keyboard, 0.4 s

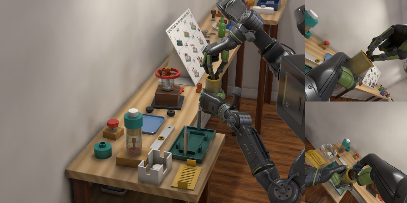R 210 681 1669, -10 99 -2, -99 -10 -1, 2, tips 15 37 124, 24 52 126, 6 55 125, -10 43 56, -22 41 51. L 211 759 1710, 17 -5 98, 98 5 -17, 10, tips 14 -25 122, 17 -55 122, 5 -45 120, -13 -49 120, -29 -62 108. Base. Camera 978, 0 43 90, 100 1 0

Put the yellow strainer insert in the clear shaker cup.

R> r11 x1 thumb 0 -15 5 index 2 7 2 middle 0 10 5 L> x10
